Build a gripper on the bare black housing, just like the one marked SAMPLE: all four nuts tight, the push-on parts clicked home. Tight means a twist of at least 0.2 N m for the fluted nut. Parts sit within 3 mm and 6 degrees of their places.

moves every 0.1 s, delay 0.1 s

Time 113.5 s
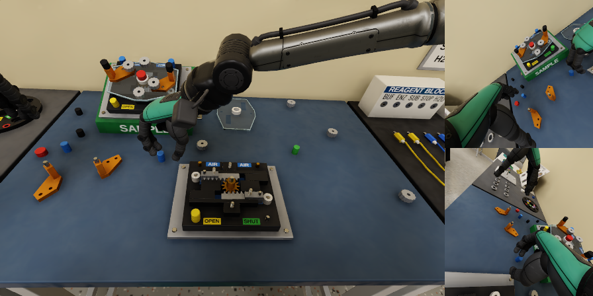C543 R472575325494600499408495540029t515525624i524569625m506569625r490540566l479539560e576501296 L421554311500600500509500400096t515512623i521394624m504394625r487393622l472396602e376548229 E484532

R489520520502510501500
R496517509
R499510502
R500505500
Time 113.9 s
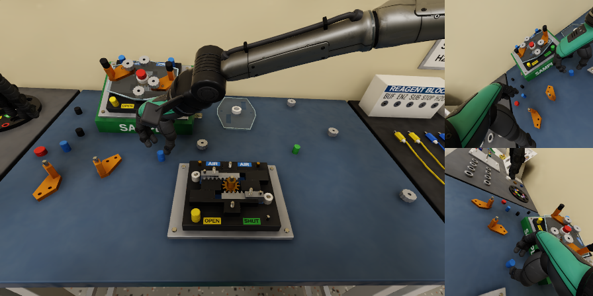C543 R467581334493600502415493553029t515525624i524569625m506569625r490540566l479539560e567503299 L421554311500600500509500400096t515512623i521394624m504394625r487393622l472396602e376548229 E484532

hold
hold
hold
R501506500500501499500t500505500i500496500m500495500e502508503
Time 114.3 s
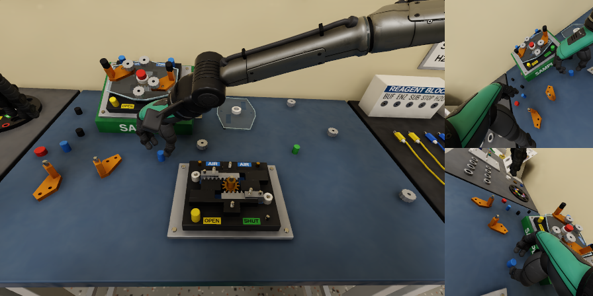C543 R467583334493600502415493553029t515525624i524569625m506569625r490540566l479539560e567503299 L421553311500600500509500400096t515512623i521394624m504394625r487393622l472396602e376548229 E484532

R501512500e502513505
R501512500t500505500i500496500m500495500e502514505
R501508500t500504500i500496500m500495500e501506502
R501504500t500504500i500496500m500495500e500503501
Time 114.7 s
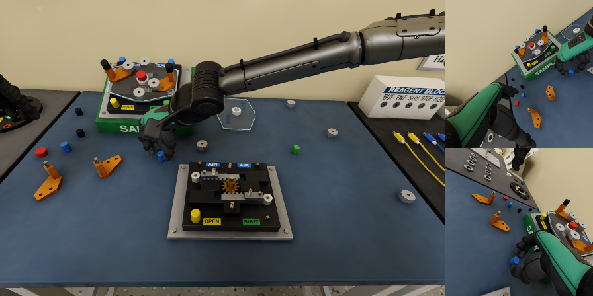C543 R467587334494600502416494554020t515529624i524565625m506564626r490540566l479539560e567508301 L421554311500600500509500400096t515512623i521394624m504394625r487393622l472396602e376548229 E484532

Rt500504500i500496500m500494500
Rt500504500i500496500m500495500
Rt499504500i500496500
Rt499501499i500499500m500498499
